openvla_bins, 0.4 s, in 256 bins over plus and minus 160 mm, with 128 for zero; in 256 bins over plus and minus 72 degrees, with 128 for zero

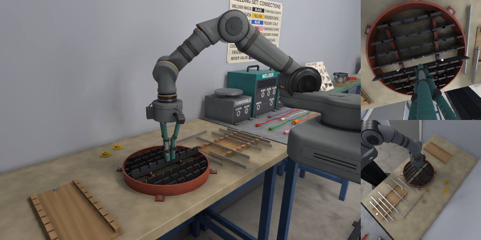R -40 127 853, 1 96 29, 32 -28 91, 11. Base. Camera 440, -1 -95 -30

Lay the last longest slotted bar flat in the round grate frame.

130 135 128 129 128 128 0 128 128 128
